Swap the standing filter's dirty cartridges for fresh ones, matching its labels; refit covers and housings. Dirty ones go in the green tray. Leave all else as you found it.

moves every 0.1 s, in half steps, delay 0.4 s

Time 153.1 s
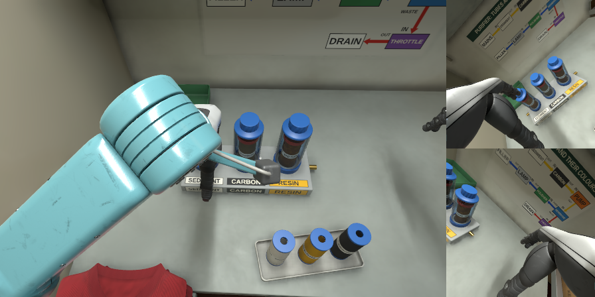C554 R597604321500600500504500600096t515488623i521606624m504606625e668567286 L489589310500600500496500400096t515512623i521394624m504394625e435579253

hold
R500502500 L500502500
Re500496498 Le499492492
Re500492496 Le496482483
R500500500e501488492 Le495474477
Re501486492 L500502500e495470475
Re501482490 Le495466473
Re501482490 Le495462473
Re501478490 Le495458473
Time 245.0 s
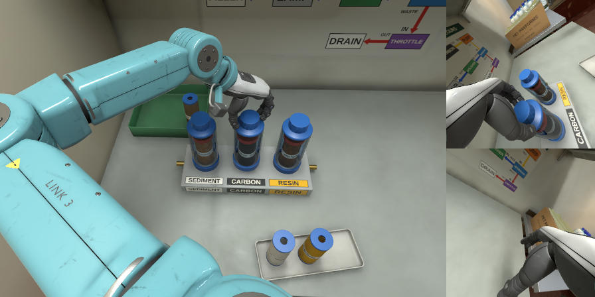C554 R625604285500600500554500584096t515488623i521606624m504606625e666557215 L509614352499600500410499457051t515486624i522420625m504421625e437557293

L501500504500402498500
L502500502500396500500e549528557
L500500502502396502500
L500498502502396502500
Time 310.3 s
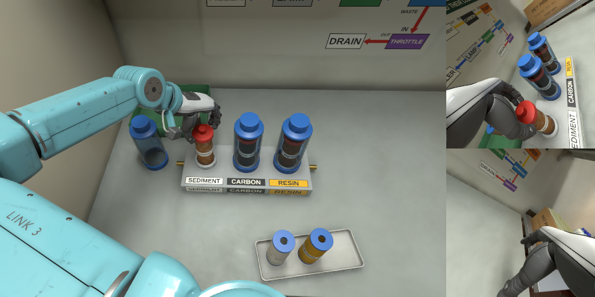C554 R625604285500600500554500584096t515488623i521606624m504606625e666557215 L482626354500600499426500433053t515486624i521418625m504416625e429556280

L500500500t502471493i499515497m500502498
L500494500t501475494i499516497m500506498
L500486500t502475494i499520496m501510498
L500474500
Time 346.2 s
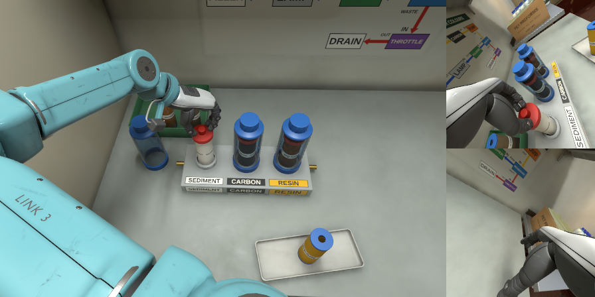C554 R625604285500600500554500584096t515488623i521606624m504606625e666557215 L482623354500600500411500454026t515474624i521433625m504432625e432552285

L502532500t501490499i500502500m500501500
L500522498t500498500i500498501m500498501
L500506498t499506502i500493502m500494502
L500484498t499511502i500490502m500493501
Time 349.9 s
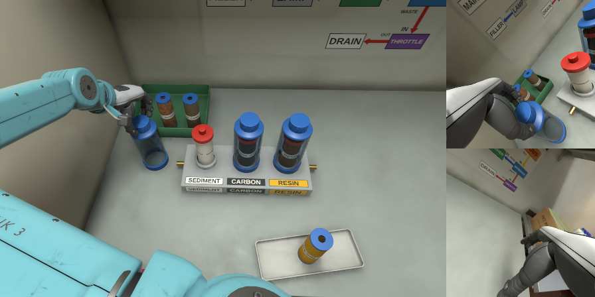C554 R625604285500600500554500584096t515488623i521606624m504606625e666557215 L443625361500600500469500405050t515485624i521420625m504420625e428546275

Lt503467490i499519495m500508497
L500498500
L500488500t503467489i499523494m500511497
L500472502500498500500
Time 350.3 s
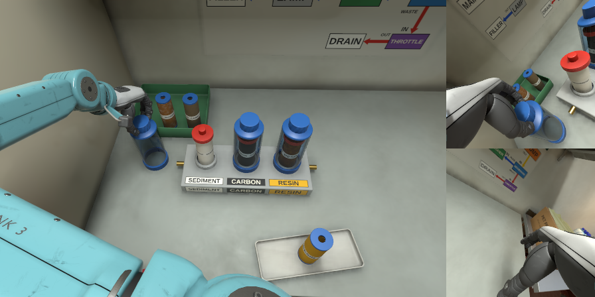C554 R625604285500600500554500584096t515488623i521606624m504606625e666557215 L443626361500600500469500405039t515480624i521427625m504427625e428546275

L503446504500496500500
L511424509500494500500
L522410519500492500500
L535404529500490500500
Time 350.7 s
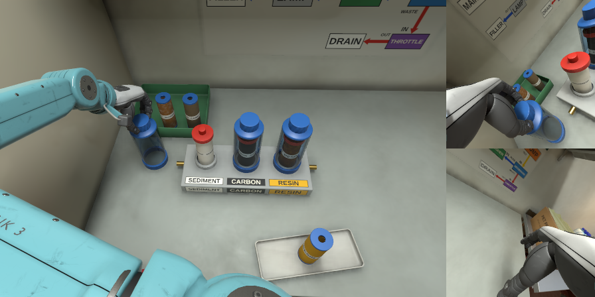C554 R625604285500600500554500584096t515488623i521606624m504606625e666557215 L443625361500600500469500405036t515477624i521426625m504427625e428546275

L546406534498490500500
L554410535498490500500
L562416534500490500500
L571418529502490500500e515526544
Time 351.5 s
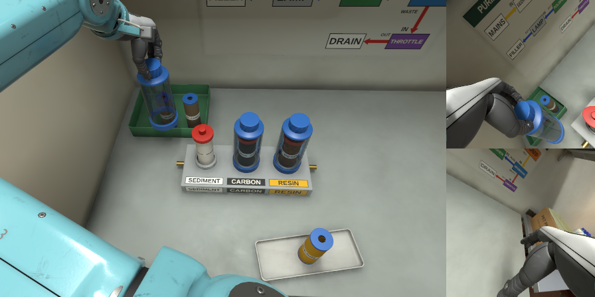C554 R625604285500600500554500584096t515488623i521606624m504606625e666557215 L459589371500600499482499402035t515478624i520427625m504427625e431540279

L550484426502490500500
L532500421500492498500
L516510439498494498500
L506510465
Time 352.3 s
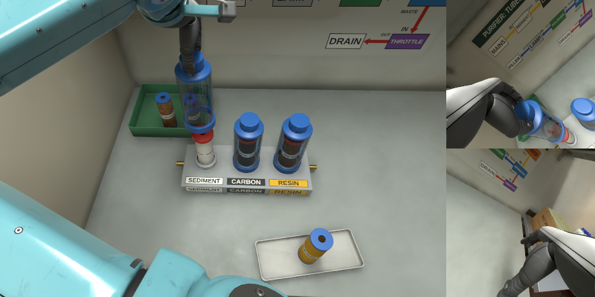C554 R625604285500600500554500584096t515488623i521606624m504606625e666557215 L482576356500600501495501400035t515478624i520427625m504427625e431538278

hold
L502506500
L502516498
L502530498
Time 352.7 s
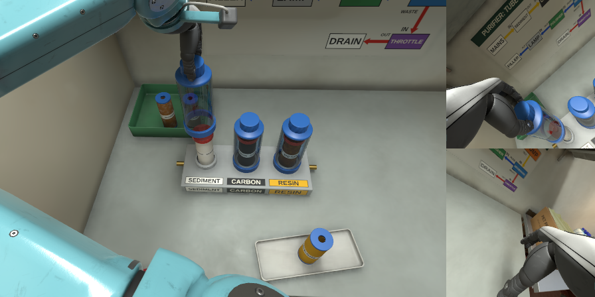C554 R625604285500600500554500584096t515488623i521606624m504606625e666557215 L482578354500600500495500400035t515478624i520427625m504427625e430537276

L500544500
L500560500
L500574500
L500578500
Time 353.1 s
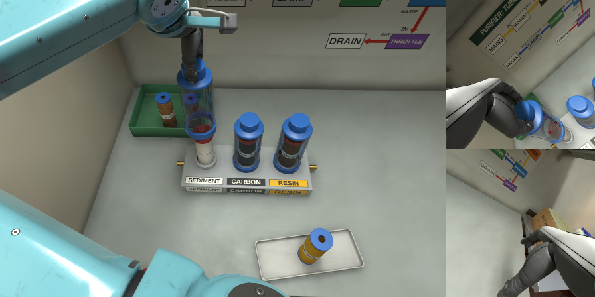C554 R625604285500600500554500584096t515488623i521606624m504606625e666557215 L482580354500600500495500400035t515478624i520427625m504427625e430537276

L500578500
L500574498
L500566498
L500548500
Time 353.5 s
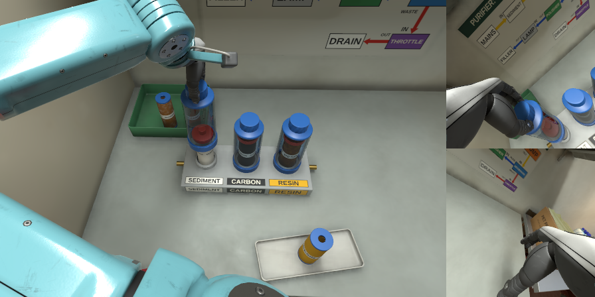C554 R625604285500600500554500584096t515488623i521606624m504606625e666557215 L482594354500600500495500400035t515478624i520427625m504427625e430538276

L500532500
L498520500
L496514501
L498508502
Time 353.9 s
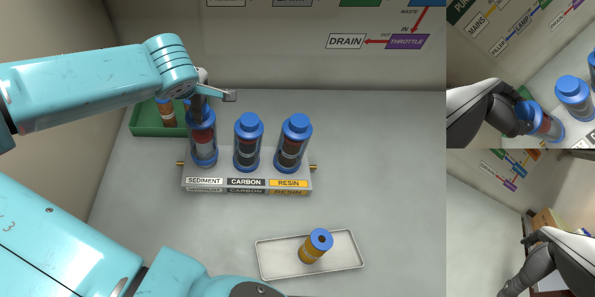C554 R625604285500600500554500584096t515488623i521606624m504606625e666557215 L482609353500600500495500400035t515478624i520427625m504427625e431540279

hold
hold
hold
hold
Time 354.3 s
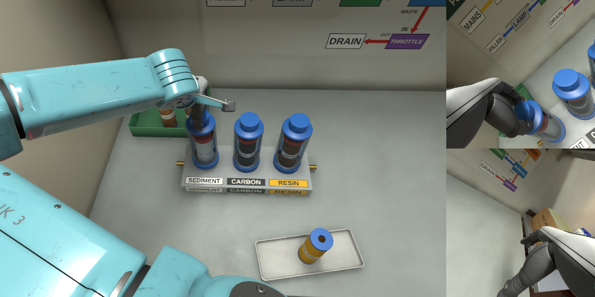C554 R625604285500600500554500584096t515488623i521606624m504606625e666557215 L482613354501600500495500400035t515478624i520427625m504428625e431541280

L498500502500524500500t503464487i500524493m501511497
L498500500500550500500t504463486i500524492
L498500500500560500500
L498500500500560502500t503464486
L500500502500558502500
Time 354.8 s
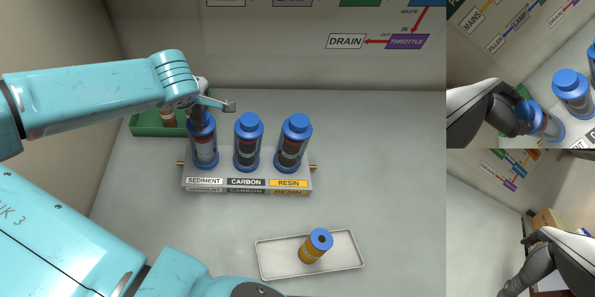C554 R625604285500600500554500584096t515488623i521606624m504606625e666557215 L482613354500600500493500400035t515478624i520427625m504428625e431542280

L498500502500560500500
L498500502500562500500
L500500502500566500500t503465487
L500500502500574500500
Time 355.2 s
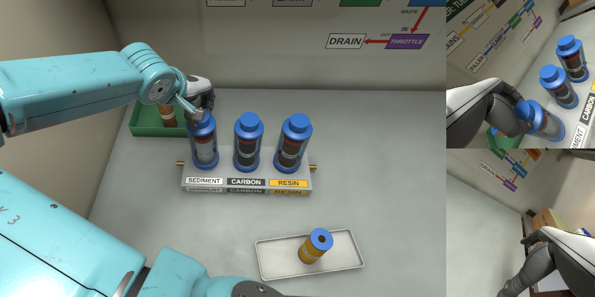C554 R625604285500600500554500584096t515488623i521606624m504606625e666557215 L482613353500600499452499412035t515477624i522427625m504427625e431538278

L502500502500588500500t503466488i499523493
L502502502500600500500t501480495i499513497m500506498
L502502502500604500500t500498500i500501500m500501500
L502502500500604500500t500501500i500499500m500499500
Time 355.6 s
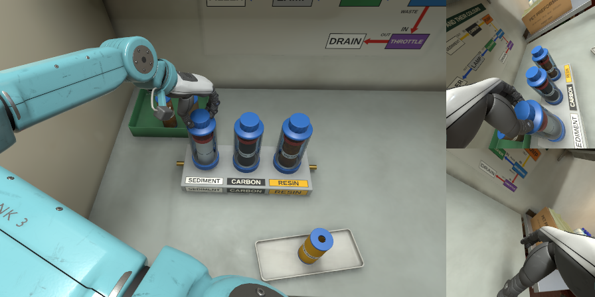C554 R625604285500600500554500584096t515488623i521606624m504606625e666557215 L481613353500600500418500443035t515477624i522427625m504427625e430544280

L502502500500604502500
L502502500500604502500
L502502498500604502500t499499500i499500500m500501500
L502500498498594504500
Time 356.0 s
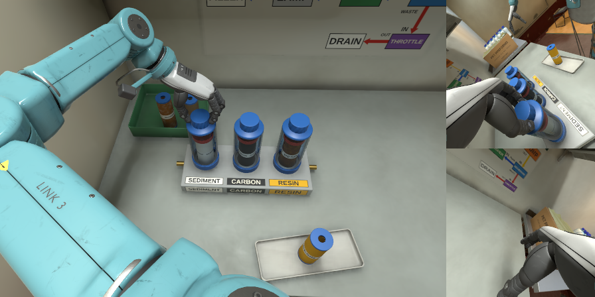C554 R625604285500600500554500584096t515488623i521606624m504606625e666557215 L481613354500600500401500511038t516479625i522426625m504427625e436556291

L502498498498574504500t500499500i501500500m500501500e552490537
L502498498500556504500t500501500i501499500m500498500e530466522
L498498500500534502500i501498500m500497500
L498498500500510502500t499502500i500497500m500496500
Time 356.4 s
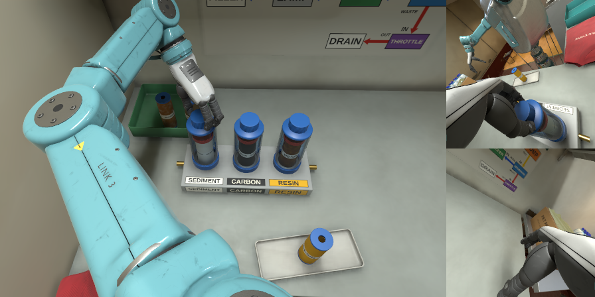C554 R625604285500600500554500584096t515488623i521606624m504606625e666557215 L482614354501600501434500575040t516481625i521425625m504427625e450566306

L500500500500476502500t500502500i500497500m500497500
L500500500500446500500t499505500i499496500m500496500
L498500500500420500500t499503500i499498500
L498500500500402500500
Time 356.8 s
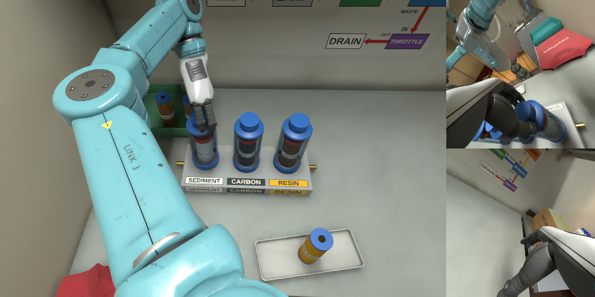C554 R625604285500600500554500584096t515488623i521606624m504606625e666557215 L482614354500600500463500593043t517482625i522424625m504425625e458563312

L500500500500394500500
L500498500500394498500
L500498500500394498500
L498498500500394498500e437464420
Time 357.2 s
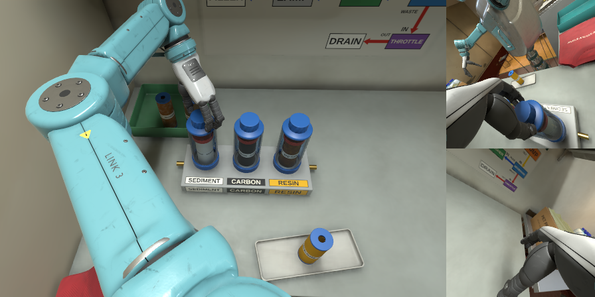C554 R625604285500600500554500584096t515488623i521606624m504606625e666557215 L482614354499600500427500568051t516486625i521420625m504421625e452563308

L500500498500394500500
L500500498502398500500
L500500500502410498500
L500500500502422498500
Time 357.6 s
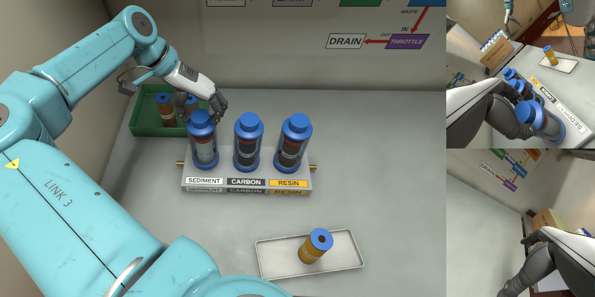C554 R625604285500600500554500584096t515488623i521606624m504606625e666557215 L482614354499600499400499507051t516486625i521420625m504420625e437557293

L502500500500428498500
L502500498500430498500
L502500498500430498500
L500498500500428500500
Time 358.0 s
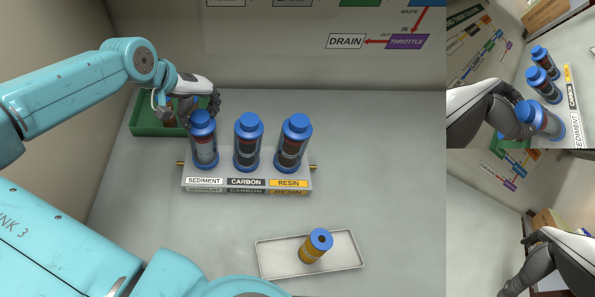C554 R625604285500600500554500584096t515488623i521606624m504606625e666557215 L481614354499600500426499433051t516486625i521420625m504420625e429550280

L500498502500418500500
L500500504500406500500
L500500504502398500500
L500500502502394500500t499497500i500502500m500502500
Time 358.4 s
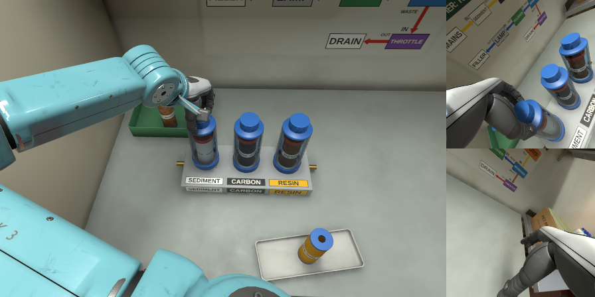C554 R625604285500600500554500584096t515488623i521606624m504606625e666557215 L482614353500600499468499405051t516486625i521420625m504420625e429545277

L500500500500406500500t499494500i500505500m500505500
L500500500500424500500t500494500i500505500
L500500500500454500500t500495500i500505500m500505500
L500500500498482502500t500497499i500502500m500501500
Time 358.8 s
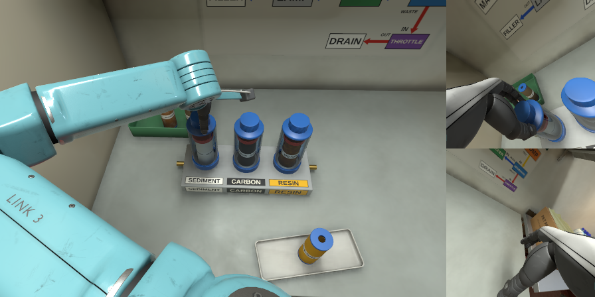C554 R625604285500600500554500584096t515488623i521606624m504606625e666557215 L482614354500600500536500407051t516486625i521420625m504420625e432551285

L500500500498516502500t501488497i500507499m500503499
L500502500500548500500t502478494i499513497m500505498
L500500500500576500500t502475493i499515496m500507498
L500500500500596500500t502476494i499516496m500507498e454450430
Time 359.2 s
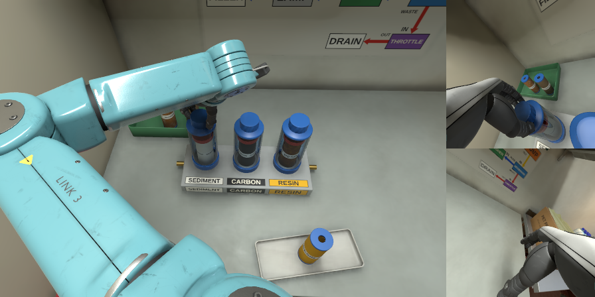C554 R625604285500600500554500584096t515488623i521606624m504606625e666557215 L482613354501600501574500432040t515481625i521426625m504426625e439559295

L500500500500604498500t501478495i500515497m500506499
L500500498498604498500t501480495i500513497m500505499
L500500498500594500500t501483496i500511498m500504499
L500500500500580498500t500486497i500510498
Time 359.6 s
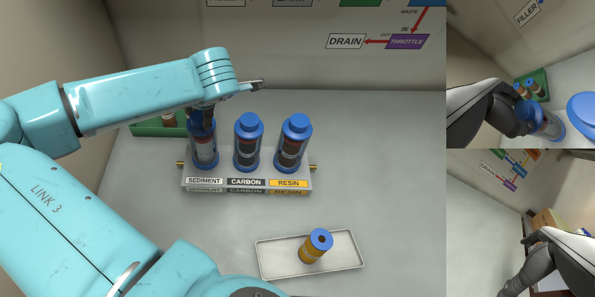C554 R625604285500600500554500584096t515488623i521606624m504606625e666557215 L482614354500600500550500413036t516478624i521427625m504427624e435555290

L500500500500570498500t500488498i500508499m500503500
L500500502502568500500t500489498
L500500502502568500500t500490498
L500502502500568500500t500490498i500507499m501502499
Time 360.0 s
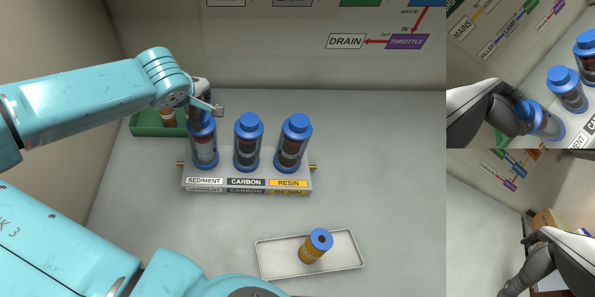C554 R625604285500600500554500584096t515488623i521606624m504606625e666557215 L482614353500600499472499404036t515478624i521426625m504427625e429546278

L500502500500576500500t500492499i500505499
L500502500500590502500t499493499m500501500
L502502500500602502500t499492499i500506499
L502500500500606500500t499490498i500507499m500502500
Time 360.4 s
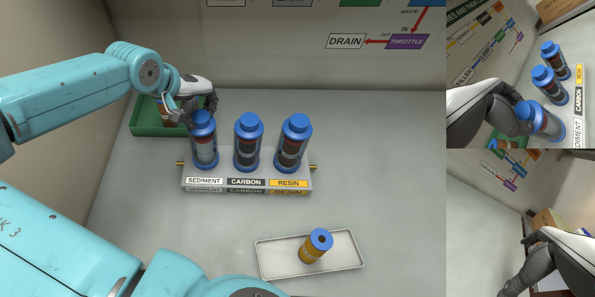C554 R625604285500600500554500584096t515488623i521606624m504606625e666557215 L482614354500600500434500425037t515479624i521427625m504428625e429546278

L502500500498608500500t499489498
L502502500498608502500m500502499
L502502498500608502500t499490498
L502500498500608502500
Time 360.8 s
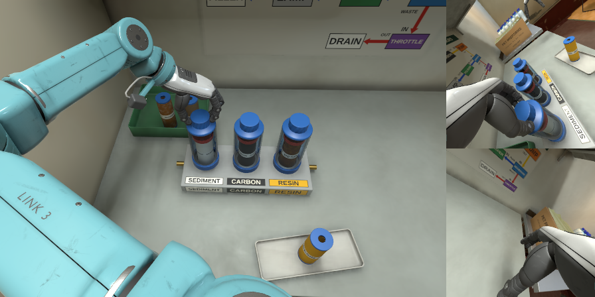C554 R625604285500600500554500584096t515488623i521606624m504606625e666557215 L482614354500600500401500487037t516479624i521426625m504427625e433553287

L502500498500600502500t499495499i500503499m500501500e572514555
L502500498500580504500t500499500i500501500m500500501
L500500498500558504500t500501500i500499500m500499500e537492527
L500500500498532504500t500501500i500498500m500498500
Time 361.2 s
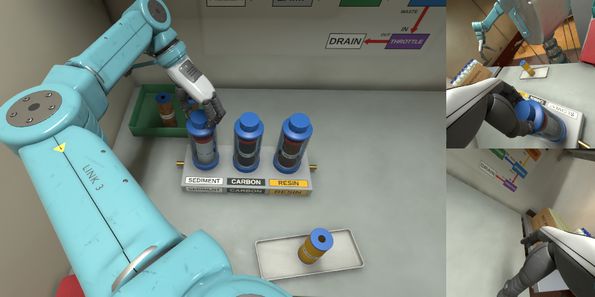C554 R625604285500600500554500584096t515488623i521606624m504606625e666557215 L482614354501600501420500561037t515479624i522427625m504428625e446562302

Lt500501500i500497500m500497500
L500500500500502502500t500502500i500497500m500496500
Lt499505500i500496500m500495500
Lm500496500
